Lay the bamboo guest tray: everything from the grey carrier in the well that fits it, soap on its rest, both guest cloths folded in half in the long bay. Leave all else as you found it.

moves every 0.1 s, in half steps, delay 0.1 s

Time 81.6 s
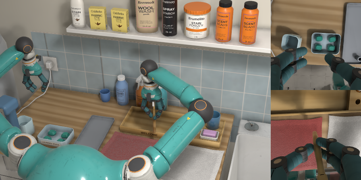C533 R511772624506600499594495468002t500489645i512508647m488508647e550730568 L380748650504599513595500468031t500525645i512477646m488476647e326729605

R609502521
R611502521501500502500
R608502520
R604508520501500502500
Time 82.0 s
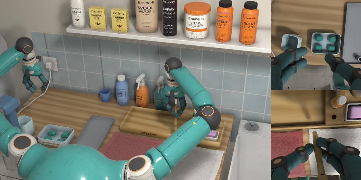C533 R535772629503600499595497468002t500489645i512508647m488508647e556734562 L380748650504599513595500468031t500525645i512477646m488476647e326729605

R594518518
R562532512
R525538505
R504526500
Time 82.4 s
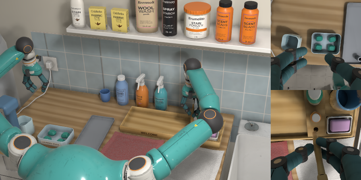C533 R551777632502600499595498468002t500489645i512508647m488508647e558737561 L380748650504599513595500468031t500525645i512477646m488476647e326729605

R498508501
hold
hold
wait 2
R502508499
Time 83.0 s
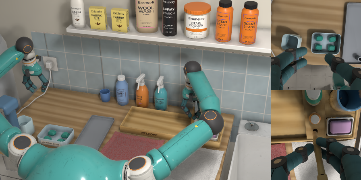C533 R552779632503600499595497468002t500489645i512508647m488508647e559738560 L380748650504599513595500468031t500525645i512477646m488476647e326729605

R504518498
R504524498
R502522499
R499522503499500498500
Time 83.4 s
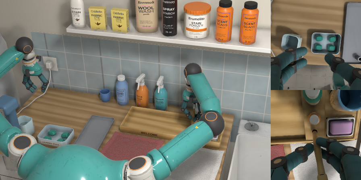C533 R552783632503600499595497468002t500489645i512508647m488508647e559740560 L380748650504599513595500468031t500525645i512477646m488476647e326729605

R497522504498500496500
R496520502496500497500
R496516502496500497500
R498510501
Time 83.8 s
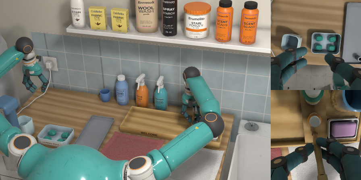C533 R552787632504600498595495468002t500489645i512508647m488508647e559741561 L380748650504599513595500468031t500525645i512477646m488476647e326729605

hold
hold
Rt500503499i500498499m500497499 L515506495499492498500
Rt500499500i500499500m500499500 L532512488497482499500
